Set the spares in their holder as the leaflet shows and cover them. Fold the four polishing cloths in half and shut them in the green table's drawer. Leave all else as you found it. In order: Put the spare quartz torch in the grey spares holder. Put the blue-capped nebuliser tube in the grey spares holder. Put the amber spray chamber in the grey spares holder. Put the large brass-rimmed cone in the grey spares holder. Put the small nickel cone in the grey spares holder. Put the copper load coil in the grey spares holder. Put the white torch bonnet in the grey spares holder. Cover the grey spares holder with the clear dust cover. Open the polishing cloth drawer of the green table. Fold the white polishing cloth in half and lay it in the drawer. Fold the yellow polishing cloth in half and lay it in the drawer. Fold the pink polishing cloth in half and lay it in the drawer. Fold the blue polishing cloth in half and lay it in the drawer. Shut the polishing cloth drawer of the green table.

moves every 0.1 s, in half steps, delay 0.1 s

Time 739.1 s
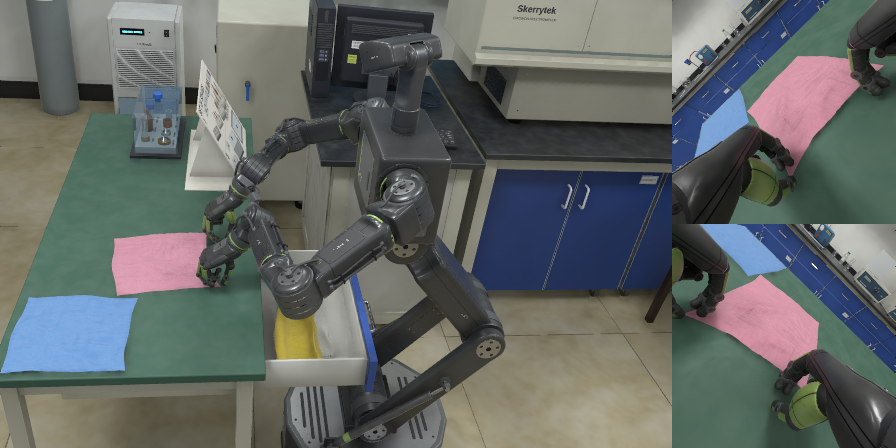C533 R444770641506600501403506475013t515533624i524561625m507561625r490540566l479539560e488728720 L449773593506600500600494501012t515467624i524441625m506439625r490460566l479461559e500718521

R486478496 L488482500i500497500
R477488496 L486488501
R470496496 L482494499
R464498498 L478496499
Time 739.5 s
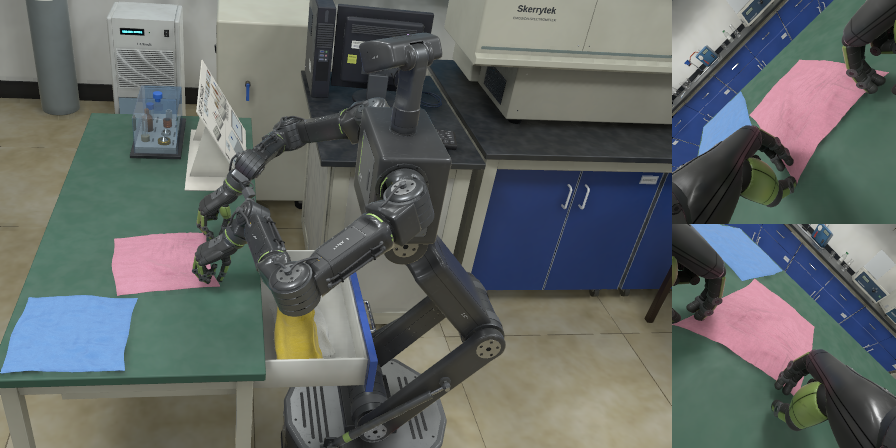C533 R440767640506600501403506476013t515533624i524561625m507561625r490540566l479539560e486727718 L446770593506600500600494501014t515468624i524439625m506439625r490460566l479461559e499717522

R460496497 L478496499
R458496496 L478496499
R458498496 L478496499
R456498495 L477498500
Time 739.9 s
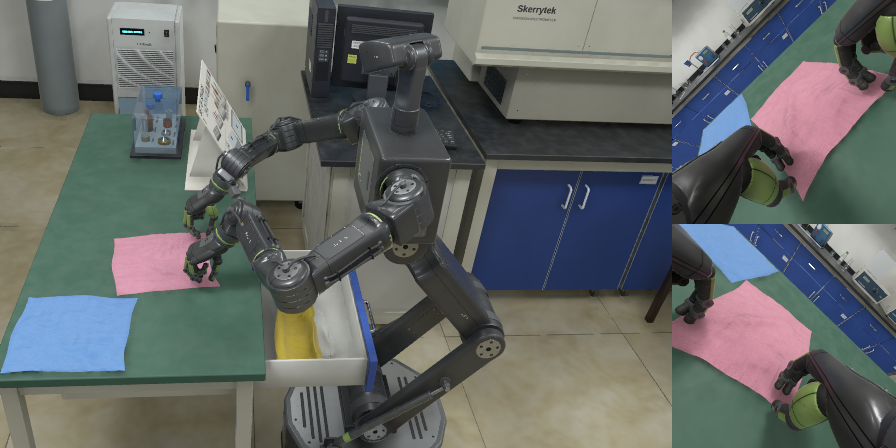C533 R430766640506600501403506476013t515533624i524561625m507561625r490540566l479539560e483726715 L441770592506600500600494501014t515468624i524439625m506439625r490460566l479461559e497716523

R454498496 L477498500
R455498497e485488482 L476498498500500500500e490490508
R457498498 L476498498
R460498497 L477498500
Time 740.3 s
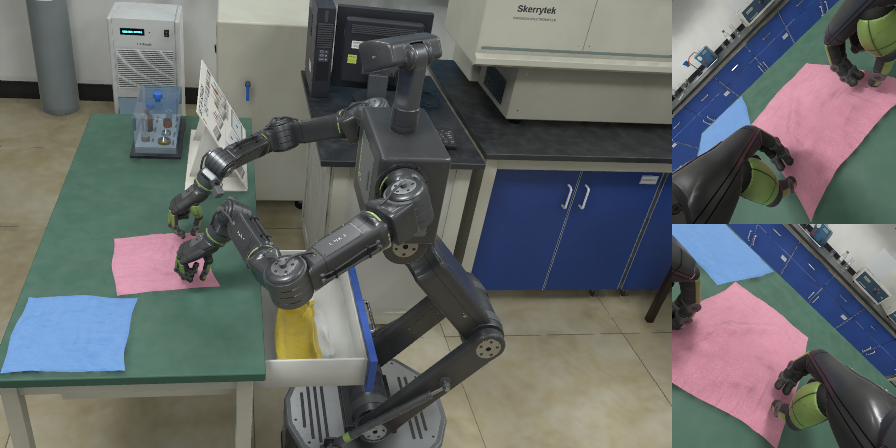C533 R420766639506600501403506476013t515533624i524561625m507561625r490540566l479539560e480724711 L435770592506600500600494501014t515468624i524439625m506439625r490460566l479461559e496715525

R467502497 L478500501
R471508497 L479506500
R478514499 L484512500
R486514501 L488512500
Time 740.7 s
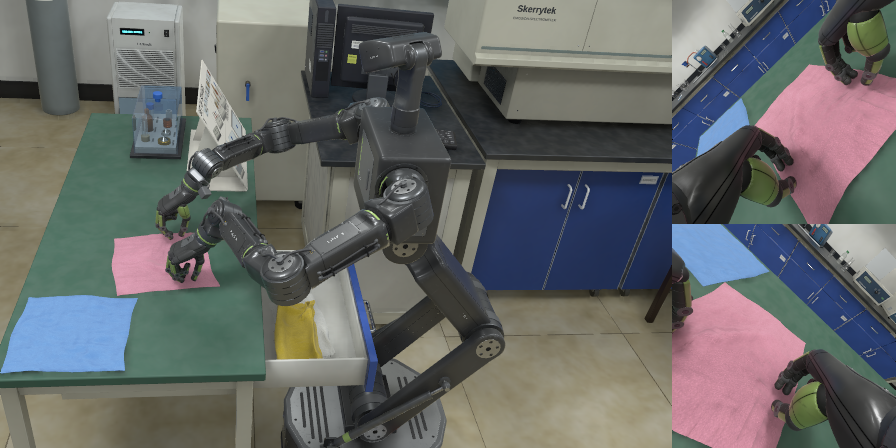C533 R412768638506600501403506476013t515533624i524561625m507561625r490540566l479539560e478724707 L430771592506600500600494501014t515468624i524439625m506439625r490460566l479461559e494715527

R493510500 L493508500
hold
hold
R503498499
hold
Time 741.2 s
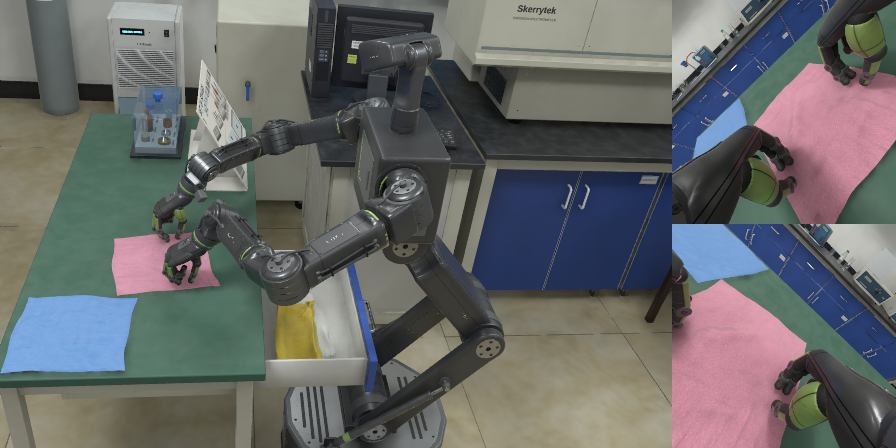C533 R411770638506600501403506476013t515533624i524561625m507561625r490540566l479539560e478724705 L428773592506600500600494501014t515468624i524439625m506439625r490460566l479461559e494716529

hold
R502500501 L503502499
R502502501 L503504499
R502504501 L503504499
R503504499 L503506499
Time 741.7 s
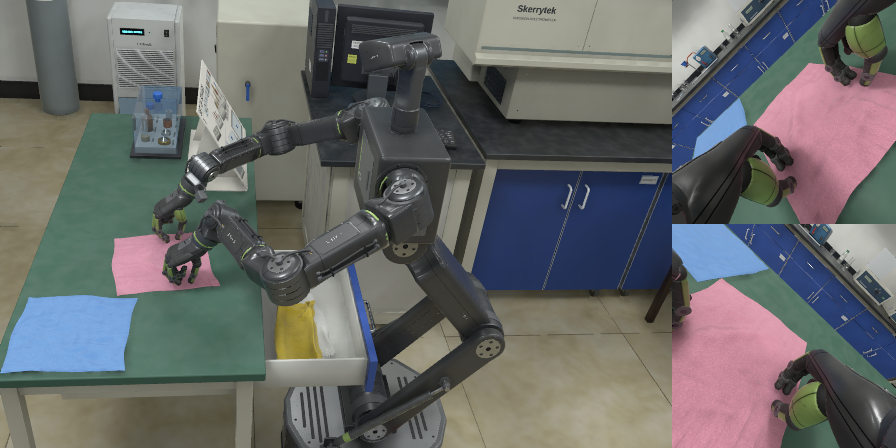C533 R411770638506600501403506476013t515533624i524561625m507561625r490540566l479539560e478725705 L428773592505600500600495501014t515468624i524439625m506439625r490460566l479461559e494716529

R503506499m499501500
R503506499500500500500i500501501m499501501
hold
Ri500502501m500502501 Li500498501
Ri501503501
hold
R506506501
R509506501i501504501 L507506500
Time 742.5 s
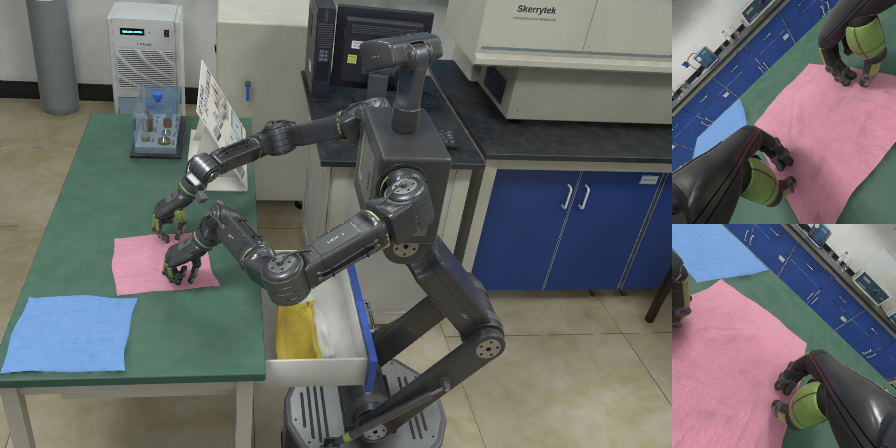C533 R411770638505600501403505476012t515533624i523560625m506561625r490540566l479539560e478725705 L428773592505600500600495501013t515468624i523440625m506439625r490460566l479461559e494716529

R515506502m501502501 L512504500i501497500
R524506502 L518506501
R531506502 L522506501i500499500
R538506502i500498500m500499500 L529506503
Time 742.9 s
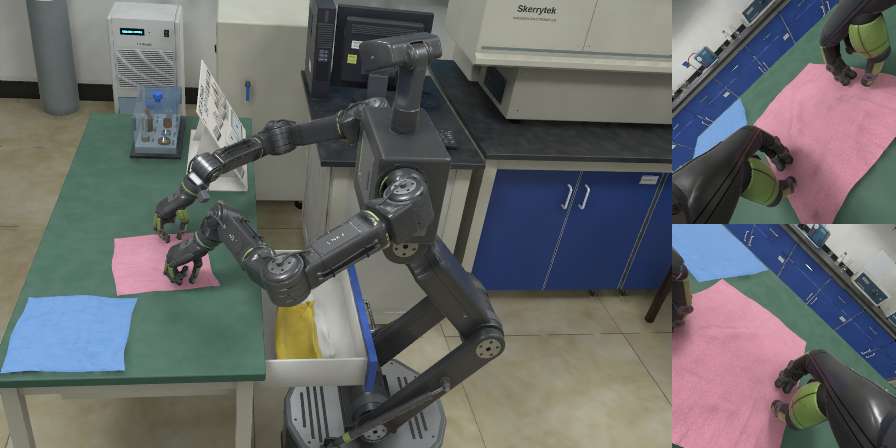C533 R412770639504600501403504476016t515533624i524564626m507564626r490540566l479539560e479725707 L429773592505600500600495501015t515468624i524437626m506439625r490460566l479461559e494716528

R542506504i499495499m500498499 L532506505i500504500
R542506504i499493498 L533506503i500506499
R540506503i499492498 L533506503i499508499
R539504504i499492498 L531506502i499508498
